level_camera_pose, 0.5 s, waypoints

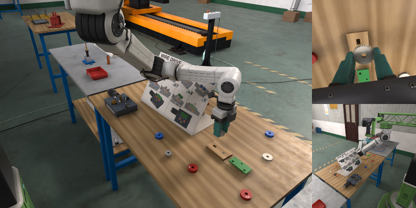R 270 599 759, 1 100 1, 80 -1 61, 38. Base. Camera 695, 0 52 85, 100 0 0
R568650440501600501580499561038 B500500500

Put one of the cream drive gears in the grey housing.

R522648458500600500578500562029
